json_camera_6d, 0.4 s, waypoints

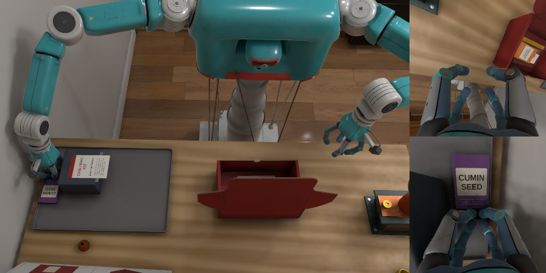R -485 114 1172, -6 67 74, -70 -56 45, 10, tips 0 -12 123, 12 0 123, 0 12 123, -11 0 122. L 383 28 1068, -22 59 78, -42 66 -62, 45, tips 0 29 123, 29 0 123, 0 -29 123, -29 0 123. Base. Camera 1899, 0 -51 -86
{"right": {"position": [-0.485, 0.114, 1.172], "rotation": [-0.716, 0.485, -0.503, -0.696, -0.558, 0.452], "gripper": 0.010, "thumb": [0.000, -0.012, 0.123], "index": [0.012, 0.000, 0.123], "middle": [0.000, 0.012, 0.123], "ring": [-0.011, 0.000, 0.122]}, "left": {"position": [0.383, 0.028, 1.068], "rotation": [0.879, 0.466, -0.102, -0.423, 0.664, -0.617], "gripper": 0.045, "thumb": [0.000, 0.029, 0.123], "index": [0.029, 0.000, 0.123], "middle": [0.000, -0.029, 0.123], "ring": [-0.029, 0.000, 0.123]}, "base": [0.000, 0.000, 0.000]}

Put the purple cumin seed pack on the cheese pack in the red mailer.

{"right": {"position": [-0.473, 0.169, 1.141], "rotation": [-0.578, 0.612, -0.539, -0.815, -0.416, 0.403], "gripper": 0.012, "thumb": [0.000, -0.012, 0.122], "index": [0.013, 0.000, 0.123], "middle": [0.000, 0.013, 0.124], "ring": [-0.014, 0.000, 0.125]}, "left": {"position": [0.383, 0.029, 1.068], "rotation": [0.879, 0.466, -0.102, -0.423, 0.664, -0.616], "gripper": 0.045, "thumb": [0.000, 0.029, 0.124], "index": [0.030, 0.000, 0.123], "middle": [0.000, -0.030, 0.123], "ring": [-0.029, 0.000, 0.123]}, "base": [0.000, 0.000, 0.000]}
